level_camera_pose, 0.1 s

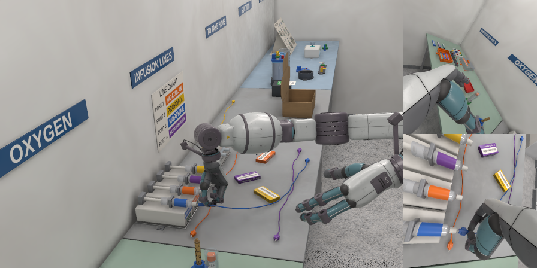R -36 830 1362, -30 77 -56, 59 61 52, 0, tips 23 46 133, 28 66 136, 9 55 84. L 228 526 900, -67 44 60, 58 -18 79, 119, tips 21 13 152, 30 -130 154, 6 -130 154. Base. Camera 907, -3 38 93, 100 7 0
R491708591470577444559561552000t500500500i500500500m500500500 L557632475433544560558482579119t500500500i500500500m500500500 B500500500

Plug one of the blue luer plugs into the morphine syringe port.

R490708591470577444559561552000t501504498i501496498
